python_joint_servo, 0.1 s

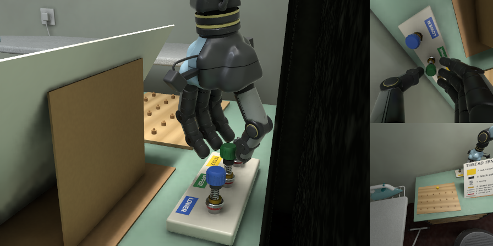R joints 37 55 45 96 -40 40 -123, 794 -42 858, 12 16 -98, -82 58 0, 34, tips 0 -30 176, 30 27 178, 0 27 178, -30 27 178. Torso joints 496. Camera 843 -566 1077, -21 92 -34, 97 23 2
arm.servo_j([0.650, 0.952, 0.779, 1.675, -0.699, 0.705, -2.140])
arm.gripper.move(0.034)
arm.move_thumb(0.000, -0.030, 0.176)
arm.move_index(0.030, 0.027, 0.178)
arm.move_middle(0.000, 0.027, 0.178)
arm.move_ring(-0.030, 0.027, 0.178)
torso.move(0.496)

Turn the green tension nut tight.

arm.servo_j([0.651, 0.951, 0.777, 1.678, -0.698, 0.702, -2.136])
arm.gripper.move(0.031)
arm.move_thumb(0.000, -0.027, 0.176)
arm.move_index(0.030, 0.025, 0.178)
arm.move_middle(0.000, 0.025, 0.178)
arm.move_ring(-0.030, 0.025, 0.178)
